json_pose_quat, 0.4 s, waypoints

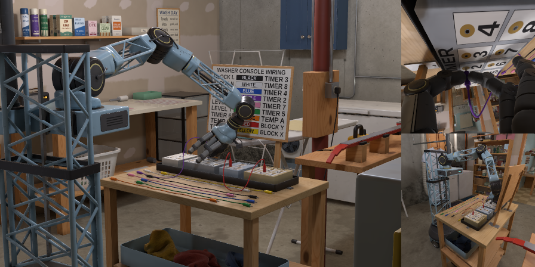R 789 -64 78, -7 61 -79, -97 13 19, 3, tips 0 -16 159, 30 94 177, 0 10 164, -30 95 177. Base. Camera -1437 -1426 607, 83 53 -16, 53 -85 -1
{"arm": {"position": [0.789, -0.064, 0.078], "rotation": [0.175, -0.599, 0.732, 0.273], "gripper": 0.003, "thumb": [0.000, -0.016, 0.159], "index": [0.030, 0.094, 0.177], "middle": [0.000, 0.010, 0.164], "ring": [-0.030, 0.095, 0.177]}, "base": [0.000, 0.000, 0.000]}

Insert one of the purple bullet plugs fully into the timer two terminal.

{"arm": {"position": [0.788, -0.063, 0.070], "rotation": [0.174, -0.599, 0.732, 0.274], "gripper": 0.000, "thumb": [0.000, 0.007, 0.142], "index": [0.030, 0.095, 0.177], "middle": [0.000, -0.028, 0.129], "ring": [-0.030, 0.094, 0.177]}}
